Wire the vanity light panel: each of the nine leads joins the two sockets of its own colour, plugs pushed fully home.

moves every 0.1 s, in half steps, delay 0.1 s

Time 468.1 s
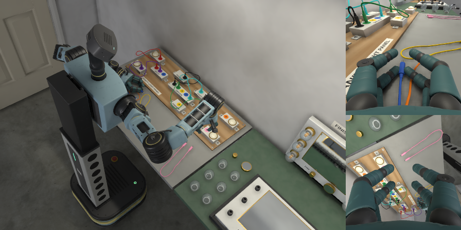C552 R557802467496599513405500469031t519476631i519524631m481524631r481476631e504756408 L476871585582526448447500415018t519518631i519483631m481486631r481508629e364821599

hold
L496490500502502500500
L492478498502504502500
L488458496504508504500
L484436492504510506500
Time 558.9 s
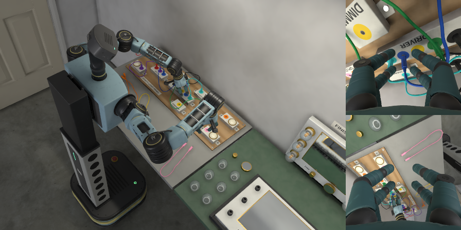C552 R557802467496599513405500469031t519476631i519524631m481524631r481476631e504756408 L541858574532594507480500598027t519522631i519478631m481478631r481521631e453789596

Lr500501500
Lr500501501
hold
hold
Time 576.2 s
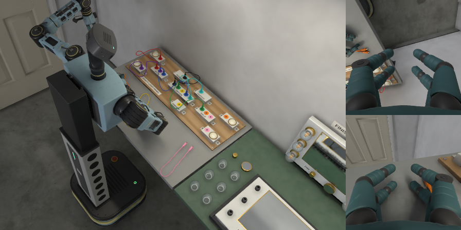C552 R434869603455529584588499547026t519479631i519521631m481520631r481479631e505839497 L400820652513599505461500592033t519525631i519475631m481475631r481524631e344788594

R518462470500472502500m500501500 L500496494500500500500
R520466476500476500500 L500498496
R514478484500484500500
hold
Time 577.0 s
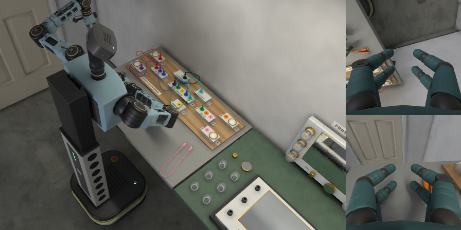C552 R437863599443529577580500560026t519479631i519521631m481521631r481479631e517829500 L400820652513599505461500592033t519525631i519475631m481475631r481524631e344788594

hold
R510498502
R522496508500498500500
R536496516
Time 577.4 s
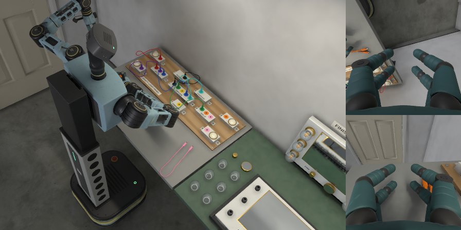C552 R438863599442529577580500560026t519479631i519521631m481521631r481479631e517828500 L400820652513599505461500592033t519525631i519475631m481475631r481524631e344788594

R548494523500496500500
R552496525500496500500
R552494525500496500500
R540496518500496500500
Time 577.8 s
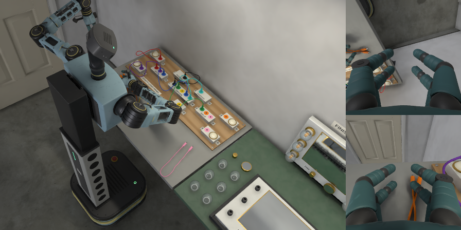C552 R446862603441529575578500562026t519479631i519521631m481521631r481479631e520823502 L400820652513599505461500592033t519525631i519475631m481475631r481524631e344788594

R528496512
R516498506
hold
hold
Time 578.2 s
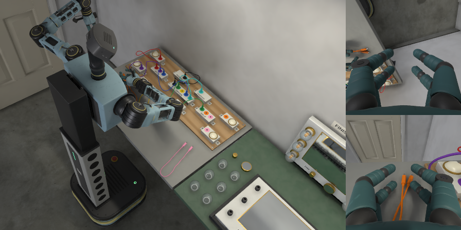C552 R451862606440529574578500563026t519479631i519521631m481521631r481479631e522819504 L400820652513599505461500592033t519525631i519475631m481475631r481524631e344788594

hold
R494500500500504500500
R488502504500508500500
R480504510500514498500
R476506514498520498500
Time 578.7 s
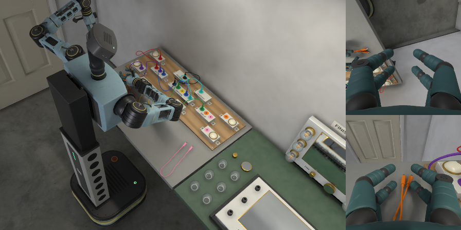C552 R450862606441529575579500562026t519479631i519521631m481521631r481479631e522820504 L400820652513599505461500592033t519525631i519475631m481475631r481524631e344788594

R472506516498522498500
R472506516498524498500
R472510514498524498500e450540501
R474512514498524498500e446538501
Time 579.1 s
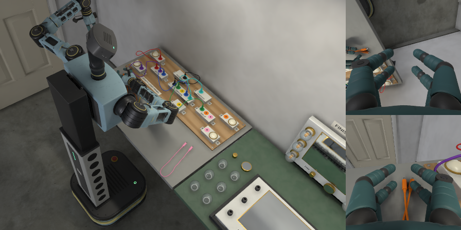C552 R446863609451531581585500552026t519479631i519521631m481521631r481479631e515827504 L400820652513599505461500592033t519525631i519475631m481475631r481524631e344788594

R474514516498520500500e442538501
R478518514498518500500e442536497
R484518510500512500500e454528497
R490516504500508500500e468518498
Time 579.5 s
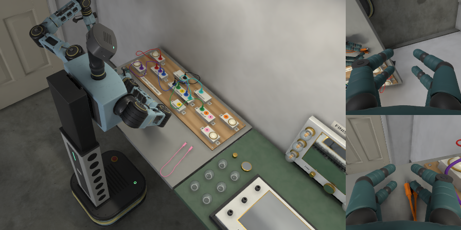C552 R442866613461532586591500541026t519479631i519521631m481521631r481479631e506833503 L400820652513599505461500592033t519525631i519475631m481475631r481524631e344788594

hold
hold
R500500498
hold
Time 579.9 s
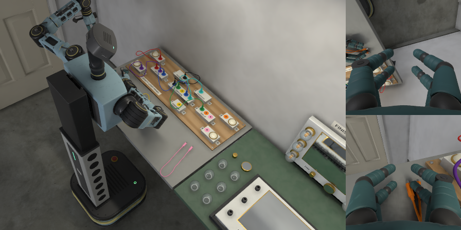C552 R440868614464532588593500538026t519479631i519521631m481521631r481479631e502836503 L400820652513599505461500592033t519525631i519475631m481475631r481524631e344788594

hold
hold
R498498496
R494500494
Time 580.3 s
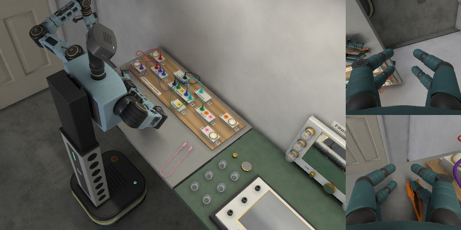C552 R440869614464532588593500538026t519479631i519521631m481521631r481479631e502836503 L400820652513599505461500592033t519525631i519475631m481475631r481524631e344788594

R492502492
R492504490500498500500
R492508486500496500500
R490510484500494500500
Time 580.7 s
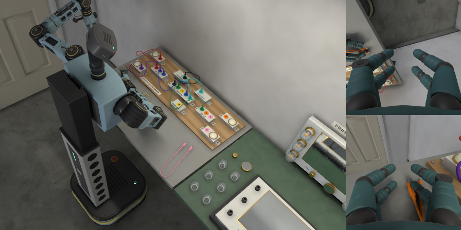C552 R439869613464532587592500538026t519479631i519521631m481524631r481479631e502836502 L400820652513599505461500592033t519525631i519475631m481475631r481524631e344788594

R490508482500490500500
R488508480500488500500m500494499
R490508480498484502500m500491498
R490508480498484502500m500489498
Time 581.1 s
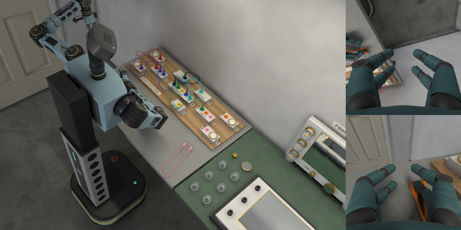C552 R438869610459532586590498544026t519479631i519521631m481529632r481479631e504835502 L400820652513599505461500592033t519525631i519475631m481475631r481524631e344788594

R492506480498484502500m500486498
R494506484498488502500m500486497
Rm500485497
Rm500486497
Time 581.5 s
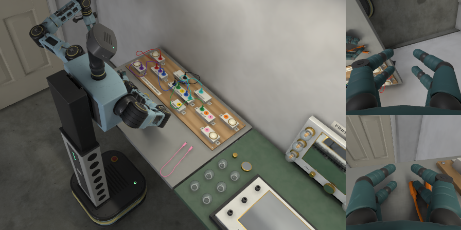C552 R436869608452532582586498551026t519479631i519521631m481526632r481479631e507833503 L400820652513599505461500592033t519525631i519475631m481475631r481524631e344788594

Rm500486497
hold
R498506494m500488496
hold
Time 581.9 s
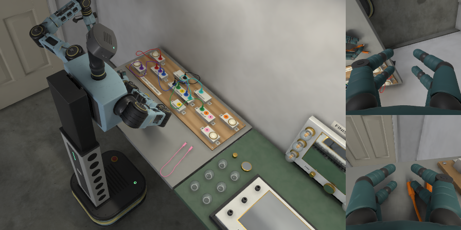C552 R436869608452532582586499552026t519479631i519521631m481521631r481479631e507833504 L400820652513599505461500592033t519525631i519475631m481475631r481524631e344788594

hold
hold
R502500498m500493498
R506498500498498502500
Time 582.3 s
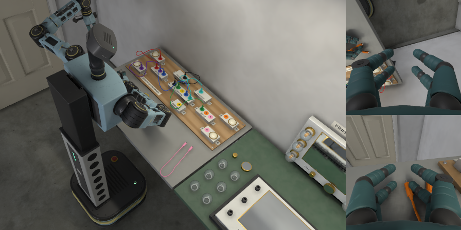C552 R436869608451532581586499552026t519479631i519521631m481518630r481479631e507833504 L400820652513599505461500592033t519525631i519475631m481475631r481524631e344788594

R510498498500496502500m500495499
R512500496502496502500
R514504492504494504500m500500501
R514504488504492504500m500503501
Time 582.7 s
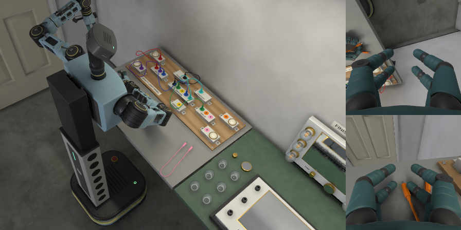C552 R437869608450531581585500553026t519479631i519521631m481513629r481479631e509832504 L400820652513599505461500592033t519525631i519475631m481475631r481524631e344788594

R514506486504490504500m500507502
R510504484506490504500m500507501
R504504484504488502500
R498502482504486502500
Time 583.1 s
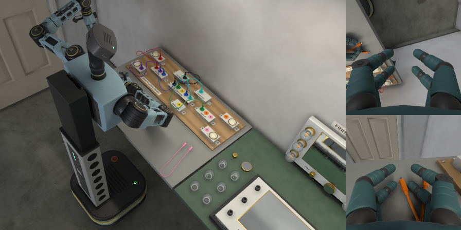C552 R440870606445528578582500558026t519479631i519521631m481519631r481479631e511832502 L400820652513599505461500592033t519525631i519475631m481475631r481524631e344788594

R494500480502480502500
R492500480502476502500
R494500482502476502500
R496498486502480500500
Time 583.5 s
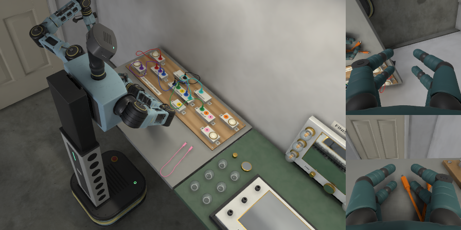C552 R439870603437526573576500565026t519479631i519521631m481521631r481479631e513829503 L400820652513599505461500592033t519525631i519475631m481475631r481524631e344788594

R500498492500484500500
R506498500
R506498502500494500500
hold
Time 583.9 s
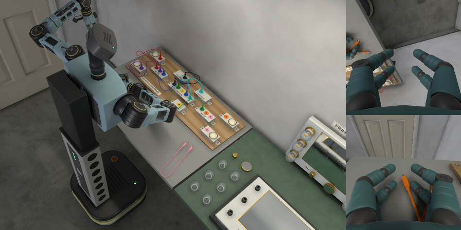C552 R439870602429526566568500573026t519479631i519521631m481521631r481479631e515825506 L400820652513599505461500592033t519525631i519475631m481475631r481524631e344788594

hold
hold
R500498498500496500500r500501500
R502498498500492500500t500505499i500494499m500494499r500508498
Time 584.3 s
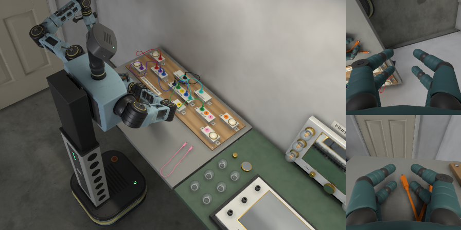C552 R439870602429526565567500574026t519479631i519521631m481521631r481479631e515825507 L400820652513599505461500592033t519525631i519475631m481475631r481524631e344788594

R502498498500488500500t500502500i500498500m500498500r500502500
R504498500500484500500t500506498i500492498m500492498r500509497
R504498500500482500500t500499501i500501501m500501501r500498501
R506498500500482500500
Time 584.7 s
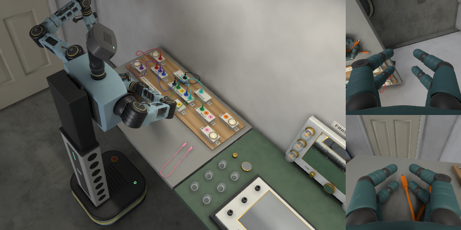C552 R439870602424526560562500579017t519483630i519516630m481516630r481485630e515822509 L400820652513599505461500592033t519525631i519475631m481475631r481524631e344788594

R504498500500482500500m500503501
R504500500500484500500t500499500
R502502500500486500500
R502504498r500499500
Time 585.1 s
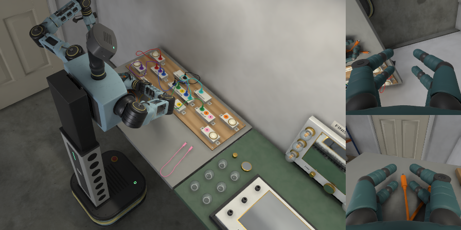C552 R440870603418525551553500585022t519481631i519519631m481519631r481482631e512819513 L400820652513599505461500592033t519525631i519475631m481475631r481524631e344788594

hold
hold
R500500498
hold
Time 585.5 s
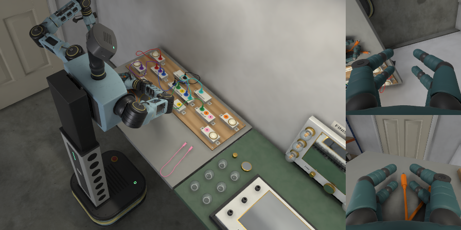C552 R440871603417526550551500586022t519481631i519519631m481519631r481481631e512819514 L400820652513599505461500592033t519525631i519475631m481475631r481524631e344788594

hold
hold
R500498498m500501500r500499499
hold
hold
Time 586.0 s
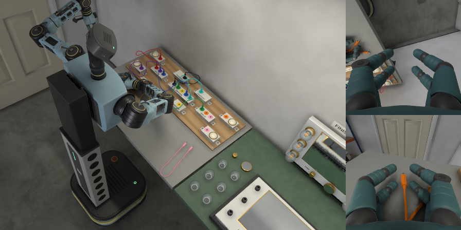C552 R440871603417526550551500586022t519481631i519519631m481519631r481481631e512819514 L400820652513599505461500592033t519525631i519475631m481475631r481524631e344788594

hold
hold
hold
Rr500513498
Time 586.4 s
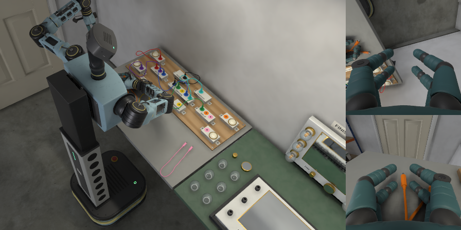C552 R440871603417526550551500586022t519481631i519519631m481519631r481481630e512819514 L400820652513599505461500592033t519525631i519475631m481475631r481524631e344788594

Rm500491501r500516495
Rm500482493r500516494
Rr500515494
Rm500482493r500515492
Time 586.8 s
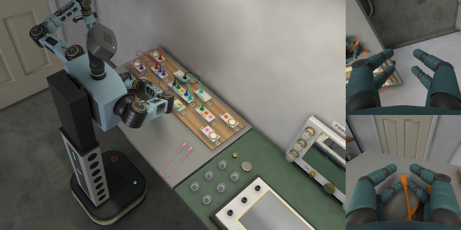C552 R440871603417526550551500586022t519481631i519519631m481515631r481491628e512819514 L400820652513599505461500592033t519525631i519475631m481475631r481524631e344788594

Rm500483492r500516491
hold
hold
Rr500515492
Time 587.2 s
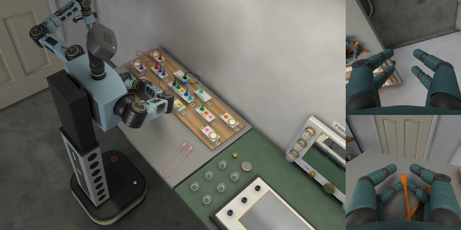C552 R440871603417526550551500586022t519481631i519519631m481514631r481492627e512819514 L400820652513599505461500592033t519525631i519475631m481475631r481524631e344788594

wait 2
Rt500497500i500503500m500509501r500483504
Rm500511501r500481505
Rm500512501r500479504
Rm500509500r500491502
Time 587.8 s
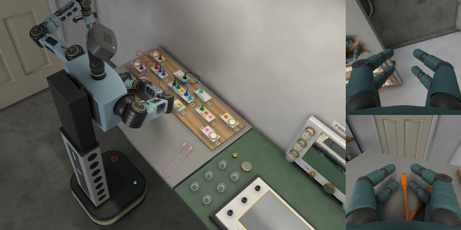C552 R440871603417526550551500586026t519478631i519521631m481520631r481480631e512819514 L400820652513599505461500592033t519525631i519475631m481475631r481524631e344788594

Rm500506500
Rr500501500
R500498498500496500500m500501500r500502500
R500498498500494500500m500499500r500503499
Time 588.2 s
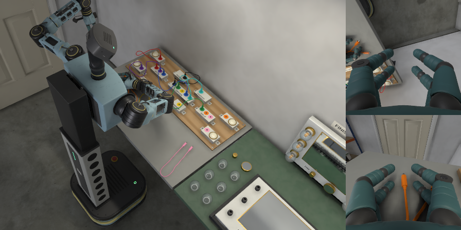C552 R440871603417526550551500586028t519478631i519522631m481527631r481474632e512819514 L400820652513599505461500592033t519525631i519475631m481475631r481524631e344788594

R500498500500490500500m500498500r500503499
R500498500500486500500m500497500r500503499
R500498500502484500500m500496500
R500498500502486500500
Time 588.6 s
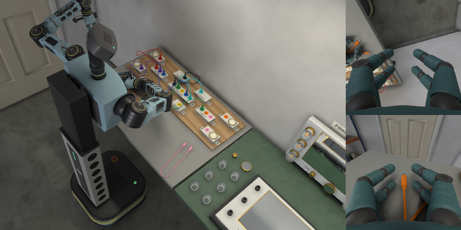C552 R440871603414526544546500589028t519478631i519522631m481525631r481477631e510818516 L400820652513599505461500592033t519525631i519475631m481475631r481524631e344788594

R500498498500490500500
R500498498
hold
hold
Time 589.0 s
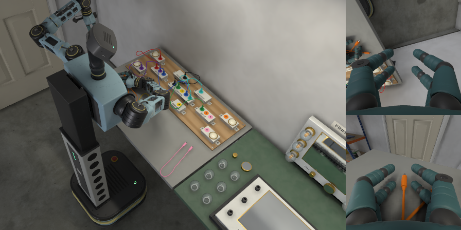C552 R440871603412526539541500591028t519478631i519522631m481522631r481478631e507817518 L400820652513599505461500592033t519525631i519475631m481475631r481524631e344788594

hold
R500498498500504500500
R498500498500506500500
R498500500502508500500
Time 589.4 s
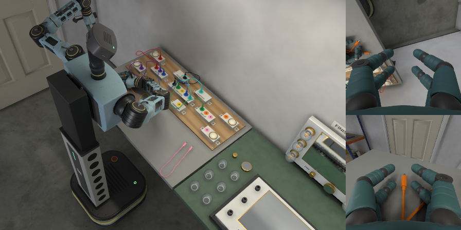C552 R440871603412526540541500591028t519478631i519522631m481522631r481478631e507817518 L400820652513599505461500592033t519525631i519475631m481475631r481524631e344788594

R496498500502506500500
hold
R498498498500502500500
hold
